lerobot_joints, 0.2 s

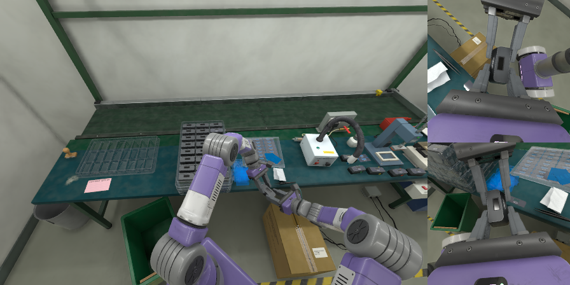R joints -13 63 -11 97 86 42 29, 501 89 96, 14 81 -57, 98 -17 0, 40. L joints 9 58 -10 78 33 62 46, 509 135 100, -12 -68 -72, -99 17 0, 39. Torso joints 222. Camera 29 52 909, 50 43 -75, 66 -75 0
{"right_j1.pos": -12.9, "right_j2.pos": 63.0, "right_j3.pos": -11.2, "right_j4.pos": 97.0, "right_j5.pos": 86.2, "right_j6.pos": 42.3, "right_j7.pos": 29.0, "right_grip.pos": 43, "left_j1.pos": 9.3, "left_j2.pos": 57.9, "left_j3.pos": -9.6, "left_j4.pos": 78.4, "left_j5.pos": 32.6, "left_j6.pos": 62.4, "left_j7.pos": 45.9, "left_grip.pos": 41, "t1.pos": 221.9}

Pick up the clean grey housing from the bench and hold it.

{"right_j1.pos": -12.9, "right_j2.pos": 63.0, "right_j3.pos": -11.2, "right_j4.pos": 97.0, "right_j5.pos": 86.2, "right_j6.pos": 42.2, "right_j7.pos": 29.0, "right_grip.pos": 36, "left_j1.pos": 9.4, "left_j2.pos": 57.8, "left_j3.pos": -9.6, "left_j4.pos": 78.4, "left_j5.pos": 32.7, "left_j6.pos": 62.4, "left_j7.pos": 45.9, "left_grip.pos": 36, "t1.pos": 221.9}
